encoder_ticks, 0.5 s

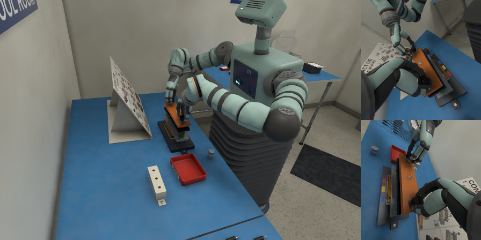R joints 56 43 -30 128 94 -110 61, 436 -76 155, 0 0 -100, 68 74 0, 21, tips 13 22 104, 20 56 105, 6 57 105. L joints 81 65 -64 118 116 -64 3, 435 83 154, 0 1 -100, -13 99 1, 22, tips 12 -21 104, 20 -55 105, 5 -56 105. Torso joints 204. Base. Camera 732 786 619, -32 -78 -53, -94 33 7
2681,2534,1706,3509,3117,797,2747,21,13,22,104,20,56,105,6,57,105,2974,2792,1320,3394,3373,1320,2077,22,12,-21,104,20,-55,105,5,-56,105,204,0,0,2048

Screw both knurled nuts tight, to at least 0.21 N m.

3043,2563,1292,3517,3280,459,3908,6,14,34,101,19,51,104,5,49,103,3020,2609,1323,3116,3835,839,1527,7,13,-37,100,19,-47,103,5,-47,102,203,0,0,2048
